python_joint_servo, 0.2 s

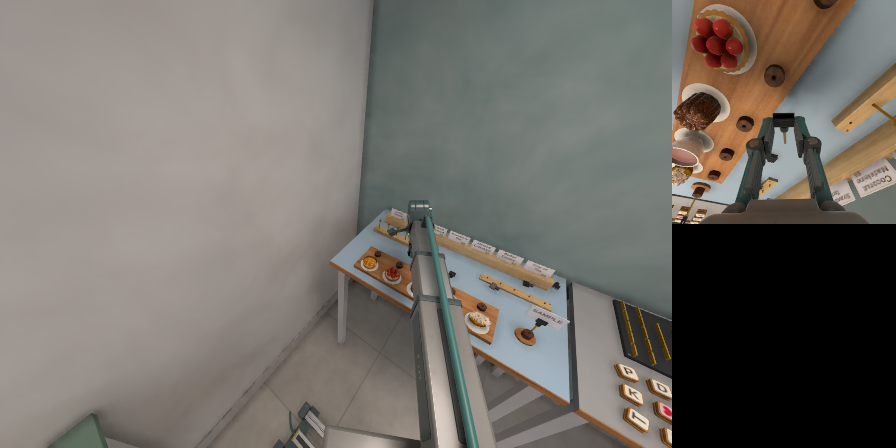R joints 3 93 125 125 -7 -91 -98, 764 -58 97, 3 -12 -99, 100 9 2, 25. Torso joints 652. Base. Camera 41 181 794, 78 10 -62, 13 -99 0
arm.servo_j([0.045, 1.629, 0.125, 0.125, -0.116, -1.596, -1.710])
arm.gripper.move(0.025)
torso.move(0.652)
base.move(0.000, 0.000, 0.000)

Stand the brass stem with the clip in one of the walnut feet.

arm.servo_j([0.069, 1.656, 0.126, 0.126, 0.097, -1.620, -1.304])
arm.gripper.move(0.000)
